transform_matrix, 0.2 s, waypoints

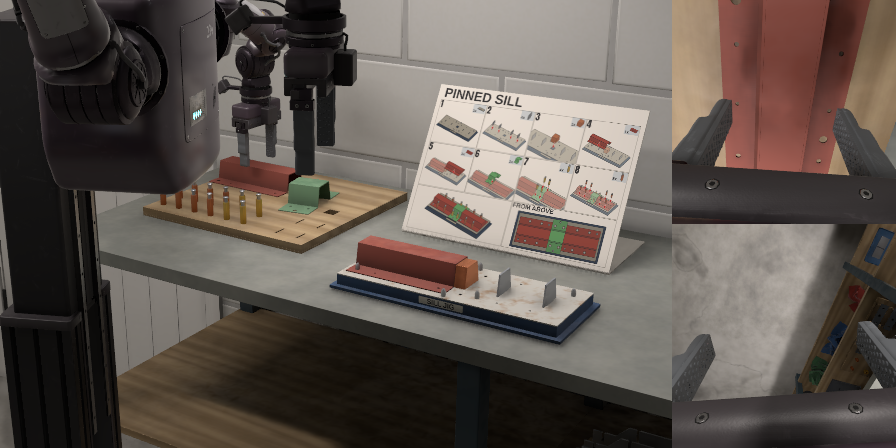R 349 -272 401, 0 0 -100, 0 100 0, 110. L 8 784 78, 0 0 -100, 43 90 0, 78. Base. Camera 593 -1474 746, -17 93 -33, 98 18 -1
right matrix: -1.000 0.000 -0.002 0.349 0.000 1.000 0.000 -0.272 0.002 0.000 -1.000 0.401; gripper: 0.110
left matrix: -0.904 0.428 0.002 0.008 0.428 0.904 -0.004 0.784 -0.004 -0.003 -1.000 0.078; gripper: 0.078
base: 0.000 0.000 0.000

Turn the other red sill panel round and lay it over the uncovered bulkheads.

right matrix: -1.000 0.000 -0.001 0.349 0.000 1.000 0.001 -0.271 0.001 0.001 -1.000 0.401
left matrix: -0.904 0.428 0.003 0.009 0.428 0.904 -0.005 0.785 -0.004 -0.003 -1.000 0.058
